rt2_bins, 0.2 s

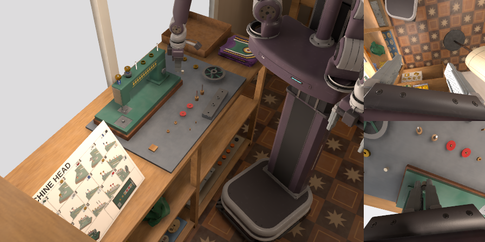R 297 -441 169, 1 -1 -100, 61 79 -1, 11. L 294 359 432, 0 0 -100, 0 100 0, 94. Base. Camera 1072 623 1230, -41 -55 -73, -80 60 -1

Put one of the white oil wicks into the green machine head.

0 144 125 145 128 128 157 255 128 128 128 128 128 128 0 128 128 128
